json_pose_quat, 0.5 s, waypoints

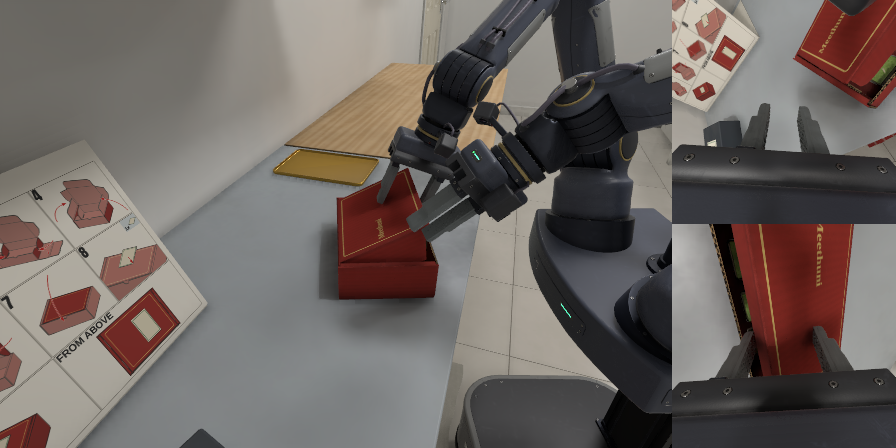R 462 -43 107, 36 1 -93, 93 3 36, 62. L 452 137 169, 74 -1 -67, -61 -41 -67, 30. Base. Camera 550 616 468, 4 -85 -53, -100 -3 -2
{"right": {"position": [0.462, -0.043, 0.107], "rotation": [0.128, 0.684, 0.707, 0.129], "gripper": 0.062}, "left": {"position": [0.452, 0.137, 0.169], "rotation": [0.216, -0.766, 0.498, -0.345], "gripper": 0.030}, "base": [0.000, 0.000, 0.000]}

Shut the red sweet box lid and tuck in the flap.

{"right": {"position": [0.455, -0.043, 0.093], "rotation": [0.069, 0.692, 0.715, 0.069]}, "left": {"position": [0.461, 0.145, 0.175], "rotation": [0.274, -0.667, 0.641, -0.265]}}
